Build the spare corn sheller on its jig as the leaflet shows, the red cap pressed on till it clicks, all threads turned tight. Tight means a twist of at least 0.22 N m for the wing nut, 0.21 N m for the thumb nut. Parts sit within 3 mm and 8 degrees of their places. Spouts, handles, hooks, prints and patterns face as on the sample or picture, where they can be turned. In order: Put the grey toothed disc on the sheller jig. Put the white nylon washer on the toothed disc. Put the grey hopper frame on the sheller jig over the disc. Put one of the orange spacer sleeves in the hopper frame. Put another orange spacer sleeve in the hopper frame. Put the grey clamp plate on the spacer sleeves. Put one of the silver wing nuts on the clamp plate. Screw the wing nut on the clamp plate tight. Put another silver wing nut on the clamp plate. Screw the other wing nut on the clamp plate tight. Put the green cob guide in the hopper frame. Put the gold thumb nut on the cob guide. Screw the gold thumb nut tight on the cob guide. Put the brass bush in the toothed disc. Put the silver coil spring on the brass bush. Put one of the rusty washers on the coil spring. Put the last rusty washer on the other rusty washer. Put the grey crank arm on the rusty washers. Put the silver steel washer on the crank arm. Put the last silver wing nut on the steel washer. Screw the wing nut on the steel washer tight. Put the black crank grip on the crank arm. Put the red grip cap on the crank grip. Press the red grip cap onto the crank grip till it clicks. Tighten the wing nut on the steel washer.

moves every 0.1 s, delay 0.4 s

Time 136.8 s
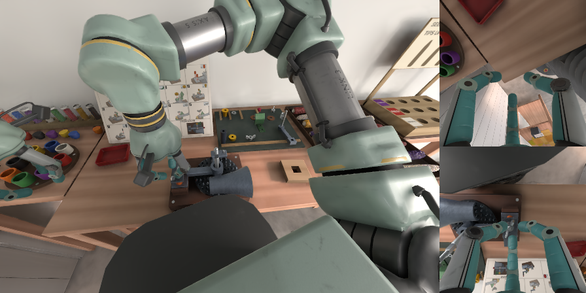C548 R468575298500600500406500534022t500481647i517510646m483509647e529508331 L401569289500600500599500512045t500530646i527485647m474484646e362520231 E478547

R500500504500570500500
R502499505500571500500
R503499505500571501500
R504499505500571501500m499498500
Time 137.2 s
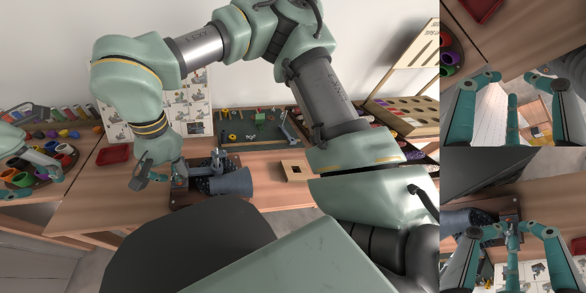C548 R467579299500600500421500562022t500481647i517510646m484509647e528511333 L401569289500600500599500512045t500530646i527485647m474484646e362520231 E478547

R505499504500571501500t500500499
R506499503500572500500m498498500e504511506
R506499502500572500500m498498500
R506499501500571500500
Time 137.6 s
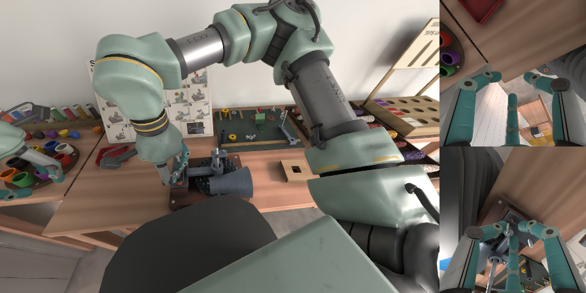C548 R467579300500600500491500600023t500481647i517510646m485511647e528513334 L401569289500600500599500512045t500530646i527485647m474484646e362520231 E478547

R507499500500571500500m498498500
R507499499500571500500t500502499m498498500
R507499497500571500500
R506499496500571500500
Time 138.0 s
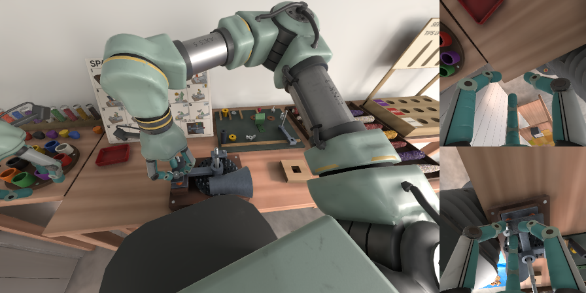C548 R469579302500600500567500574023t500480647i517510646m484510646e530516335 L401569289500600500599500512045t500530646i527485647m474484646e362520231 E478547

R505499495500571500500t500502500
R504499495500572500500
R504499494500572500500
R502499494500571500500
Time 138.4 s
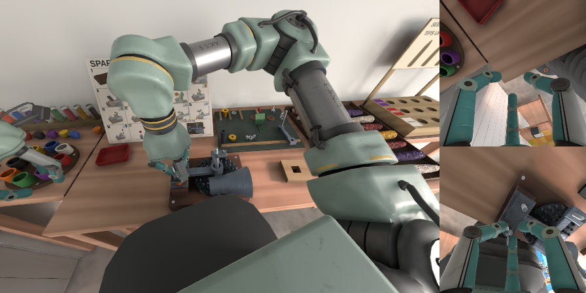C548 R471579301500600500600500501023t500480646i517510646m484509646e531518337 L401569289500600500599500512045t500530646i527485647m474484646e362520231 E478547

R501499494500571500500m499499500
R500499494500571500500t500502499
R499499494500572500500
R498499495500571500500
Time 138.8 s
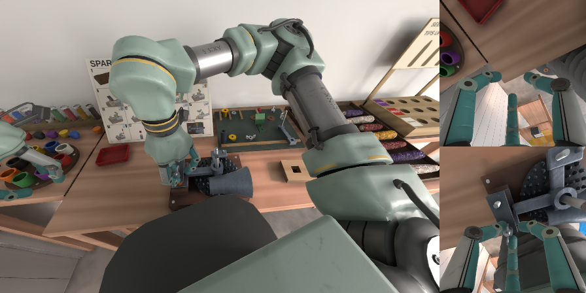C548 R472579300500600500576500435023t500481647i517510646m483509646e531521338 L401569289500600500599500512045t500530646i527485647m474484646e362520231 E478547

R497499495500571500500t500502500e490518503
R497499496500571500500
R496499497500572500500
R496499499500572500500
